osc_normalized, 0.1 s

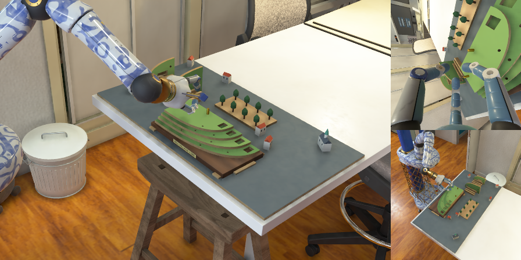R 650 -238 136, 82 30 -49, -55 21 -80, 28, tips 0 -22 147, 19 11 147, -19 11 146. Base. Camera -175 -1209 864, 55 63 -55, 77 -64 4

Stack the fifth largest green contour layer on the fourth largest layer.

[0.036, 0.046, 0.012, 0.057, 0.045, -0.089, 0.61, 0.000, 0.000, 0.000, 0.000, 0.000, 0.000, 0.000, 0.000, 0.000, 0.000, 0.000, 0.000]
